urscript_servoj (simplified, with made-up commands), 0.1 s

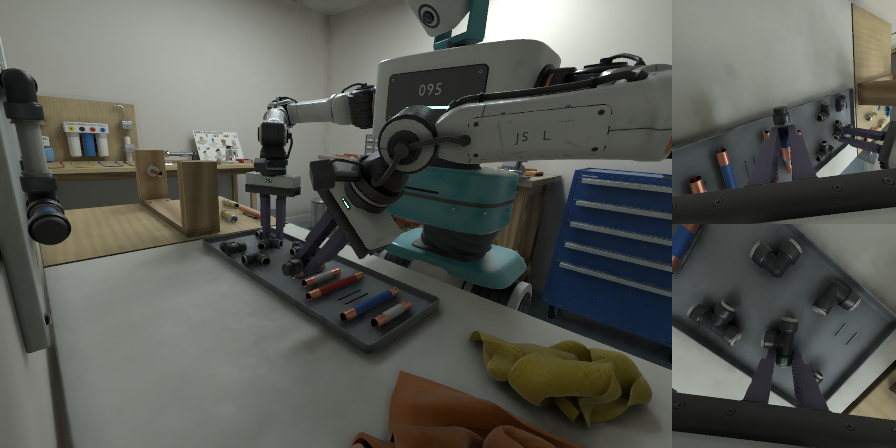R joints 72 83 -91 136 -106 79 -155, 291 -317 19, 0 0 -100, 49 -87 0, 25. L joints 83 39 -95 110 97 -45 64, 415 -22 86, 1 -65 -76, 0 -76 65, 14. Torso joints 336. Base. Camera 715 339 282, -68 -68 -27, -72 69 5
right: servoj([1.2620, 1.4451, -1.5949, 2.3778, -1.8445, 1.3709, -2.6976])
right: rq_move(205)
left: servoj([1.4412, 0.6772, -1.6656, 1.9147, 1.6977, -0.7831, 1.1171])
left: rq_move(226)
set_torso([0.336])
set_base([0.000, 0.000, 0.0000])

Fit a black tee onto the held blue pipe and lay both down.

right: servoj([1.2843, 1.4532, -1.5690, 2.3937, -1.8076, 1.4027, -2.6980])
right: rq_move(255)
left: servoj([1.4413, 0.6783, -1.6655, 1.9160, 1.6974, -0.7826, 1.1172])
left: rq_move(255)
